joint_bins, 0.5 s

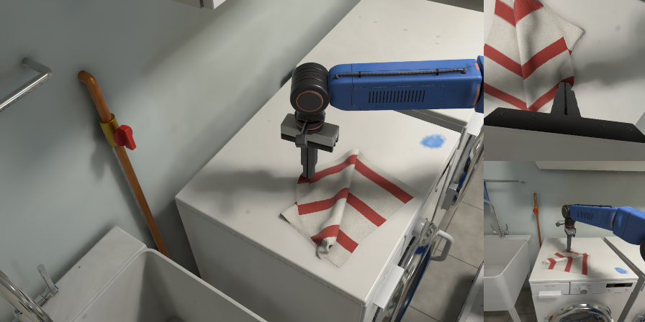R joints -29 17 75 0 88 -71, 891 267 34, 1 0 -100, 99 16 1, 2. Camera 494 956 939, 46 -51 -73, -81 -58 -10

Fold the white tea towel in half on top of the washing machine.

123 93 152 128 138 107 10
